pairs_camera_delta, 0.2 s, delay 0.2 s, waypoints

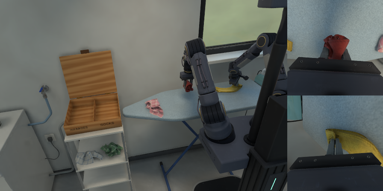R 733 -87 1612, 44 49 76, -55 81 -21, 3. L 320 -61 1476, 7 84 53, -98 16 -13, 31. Base. Camera 1745, -7 -84 -53

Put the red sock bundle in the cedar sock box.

R: position x=-6 y=+9 z=-1 rotation rx=+1.5 ry=+0.7 rz=-1.4 grip=+2 | L: position x=+0 y=+0 z=+0 grip=-1 | base forward=+0 left=+0 turn_left=+0.0
